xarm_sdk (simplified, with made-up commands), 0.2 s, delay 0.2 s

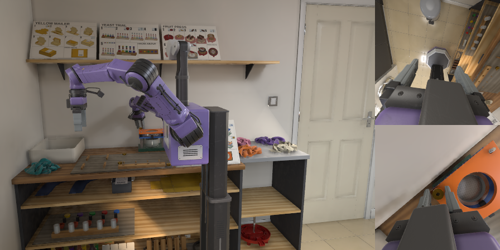R 233 -890 1016, -18 -30 -94, -87 50 0, 37. L 498 97 1208, 0 0 -100, 0 -100 0, 94. Base. Camera 273 1319 1417, -18 -97 -17, -98 18 0
right.set_servo_cartesian([233.0, -890.2, 1016.0, 179.8, -20.3, -119.9])
right.set_gripper_position(334)
left.set_servo_cartesian([498.4, 97.0, 1207.7, -180.0, 0.0, 0.0])
left.set_gripper_position(850)
base.move(0.0, 0.0, 0.0)

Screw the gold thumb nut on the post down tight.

right.set_servo_cartesian([232.8, -890.8, 1016.6, 179.7, -20.2, -99.8])
left.set_servo_cartesian([498.7, 97.4, 1207.5, -180.0, 0.0, 0.0])
